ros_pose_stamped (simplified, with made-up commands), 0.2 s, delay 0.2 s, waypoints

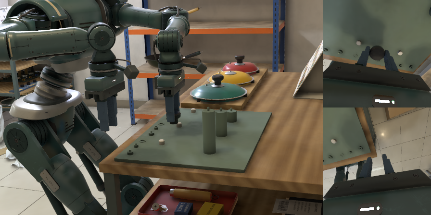R 351 -395 112, 0 -1 -100, -3 -100 1, 30. L 428 -154 64, 0 0 -100, 5 -100 0, 40. Base. Camera 880 -1374 461, -36 89 -28, 93 35 -6
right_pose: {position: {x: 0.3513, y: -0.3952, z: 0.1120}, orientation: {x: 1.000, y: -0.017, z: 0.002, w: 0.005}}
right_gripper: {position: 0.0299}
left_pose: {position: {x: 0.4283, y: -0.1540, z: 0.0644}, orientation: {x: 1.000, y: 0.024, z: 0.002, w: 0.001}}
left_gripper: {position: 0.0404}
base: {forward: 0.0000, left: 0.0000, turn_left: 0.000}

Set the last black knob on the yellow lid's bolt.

right_pose: {position: {x: 0.3515, y: -0.3952, z: 0.1121}, orientation: {x: 1.000, y: -0.023, z: 0.001, w: 0.002}}
left_pose: {position: {x: 0.4316, y: -0.0779, z: 0.1344}, orientation: {x: 0.964, y: 0.266, z: -0.001, w: 0.002}}
left_gripper: {position: 0.0304}
base: {forward: 0.0000, left: 0.0003, turn_left: 0.000}
